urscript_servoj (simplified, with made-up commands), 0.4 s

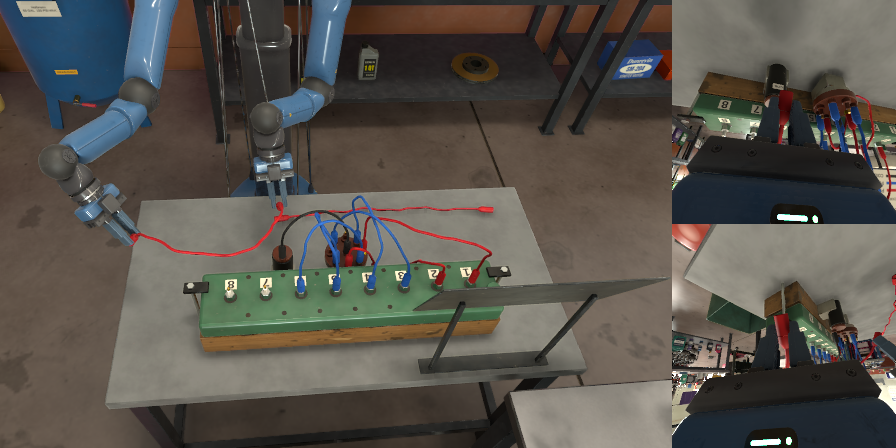R joints 17 37 71 36 -98 -75, 681 -260 1047, 28 52 -80, -91 40 -6, 18. L joints -25 9 110 -18 -98 28, 531 77 1003, 44 13 -89, -16 99 6, 18. Torso joints 766. Base. Camera 1398 157 2038, -61 5 -79, 2 100 5
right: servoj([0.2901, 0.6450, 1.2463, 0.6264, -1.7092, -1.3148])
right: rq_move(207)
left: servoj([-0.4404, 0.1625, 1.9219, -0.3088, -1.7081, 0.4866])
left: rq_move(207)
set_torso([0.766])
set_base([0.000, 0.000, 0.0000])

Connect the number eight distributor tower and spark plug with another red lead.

right: servoj([0.1496, 0.5536, 1.2515, 0.8213, -1.3190, -1.1186])
right: rq_move(255)
left: servoj([-0.4789, 0.1717, 1.7784, -0.6880, -1.5572, 0.9551])
left: rq_move(255)
